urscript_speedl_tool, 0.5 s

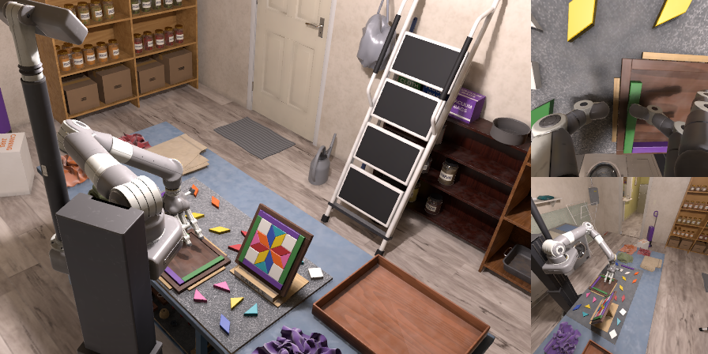R -278 1368 1583, 4 100 -4, 70 -6 -72, 30, tips 0 -28 158, 30 123 159, 0 26 160, -30 124 157. Base. Camera 1435, 3 57 82, 100 -6 0

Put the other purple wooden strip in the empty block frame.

speedl(in_tool([0.075, -0.196, -0.033, 0.00, 0.00, 0.00]), a=5)
rq_move(213)
set_thumb([0.000, 0.003, -0.001])
set_index([0.000, -0.012, 0.010])
set_middle([0.000, -0.003, -0.002])
set_ring([0.000, -0.007, 0.006])
set_base([0.000, 0.000, 0.000])
